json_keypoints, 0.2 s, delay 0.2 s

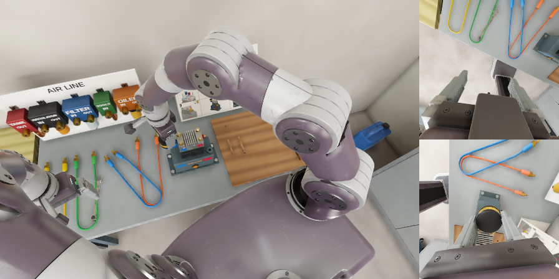R 458 25 226, -1 0 -100, 99 14 -1, 51. L 352 316 321, 0 0 -100, 0 -100 0, 94. Base. Camera 63 97 906, 41 -25 -88, -52 -85 0
{"right": {"points": [459.1, 25.4, 345.8, 423.1, 19.9, 226.0, 493.6, 29.8, 225.5]}, "left": {"points": [352.1, 316.4, 441.2, 351.9, 259.3, 321.3, 351.9, 373.3, 321.2]}, "base": [0.0, 0.0, 0.000]}

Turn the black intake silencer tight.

{"right": {"points": [458.3, 25.9, 345.9, 415.6, 19.7, 225.8, 501.1, 31.0, 225.9]}, "left": {"points": [352.1, 316.6, 441.2, 352.0, 259.5, 321.2, 352.0, 373.5, 321.1]}, "base": [0.0, -0.1, 0.000]}
